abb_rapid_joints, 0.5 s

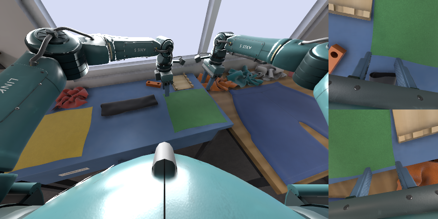R joints 98 27 -108 56 -72 81 -77, 605 -225 851, -1 7 -100, 98 22 0, 50. L joints 100 3 -109 59 -71 77 -26, 554 -8 849, 1 -5 -100, -98 -21 0, 48. Torso joints 285. Base. Head 0 49. Camera 108 0 1210, 66 0 -75, 0 -100 0
T_ROB_R: MoveAbsJ [97.9,27.3,-107.7,55.6,-72.0,81.4,-77.0], vmax, fine, tool0;
T_ROB_R: g_MoveTo 49.8;
T_ROB_L: MoveAbsJ [99.6,3.2,-109.0,59.1,-70.6,76.7,-25.6], vmax, fine, tool0;
T_ROB_L: g_MoveTo 48.4;
Set_torso [285.1];
Set_base [0.0,0.0,0.0];
Set_head [0.1,48.8];

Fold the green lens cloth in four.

T_ROB_R: MoveAbsJ [97.8,27.3,-107.7,55.5,-72.1,81.2,-77.1], vmax, fine, tool0;
T_ROB_L: MoveAbsJ [99.4,2.8,-109.0,58.5,-70.9,76.4,-25.7], vmax, fine, tool0;
Set_base [0.1,0.0,0.0];
